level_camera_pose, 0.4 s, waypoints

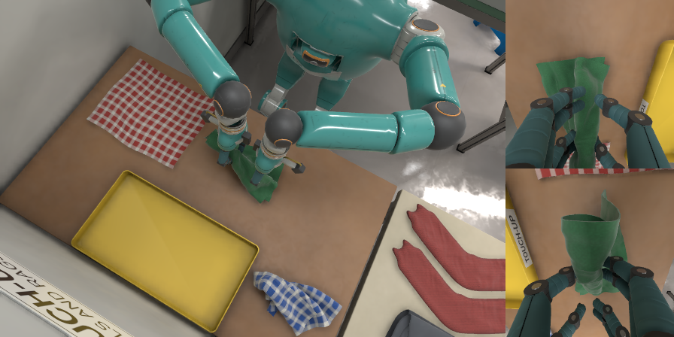R -2 776 299, 0 100 -9, 49 8 87, 21, tips 0 -18 145, 12 17 146, -12 22 147. L 74 776 251, -9 99 -6, -50 -10 -86, 12, tips 0 15 145, 12 -14 147, -12 -14 147. Base. Camera 1669, 6 95 32, 100 -7 0
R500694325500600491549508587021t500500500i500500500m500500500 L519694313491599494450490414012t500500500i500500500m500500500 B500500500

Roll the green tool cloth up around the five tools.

R499695325501600491549507587007t500506498i500499500m500493498 L519694312491599494450490414036t500514500i500486500m500486500
